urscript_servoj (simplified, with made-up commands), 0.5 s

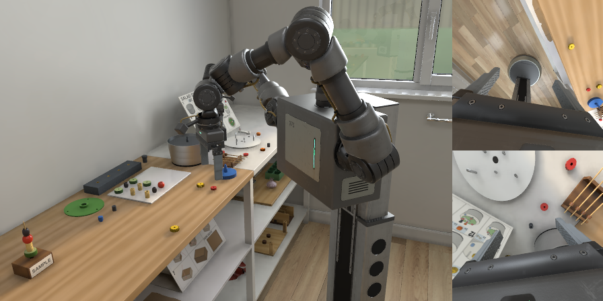R joints 16 115 -61 60 -62 43 55, 128 -853 140, 1 1 -100, 2 100 1, 110. L joints 154 -2 -138 105 -26 52 -162, 454 56 301, 0 0 -100, 0 -100 0, 110. Torso joints 727. Base. Camera 770 1078 743, -31 -88 -34, -94 35 -4
right: servoj([0.2743, 2.0080, -1.0722, 1.0507, -1.0790, 0.7420, 0.9669])
right: rq_move(0)
left: servoj([2.6922, -0.0264, -2.4098, 1.8272, -0.4538, 0.9033, -2.8191])
left: rq_move(0)
set_torso([0.727])
set_base([0.000, 0.000, 0.0000])

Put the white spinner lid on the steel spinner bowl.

right: servoj([0.4363, 1.8963, -1.5505, 0.7537, -0.8725, 0.9585, 0.6792])
left: servoj([2.6921, -0.0282, -2.4098, 1.8259, -0.4542, 0.9039, -2.8191])
set_base([0.000, 0.000, -0.0006])
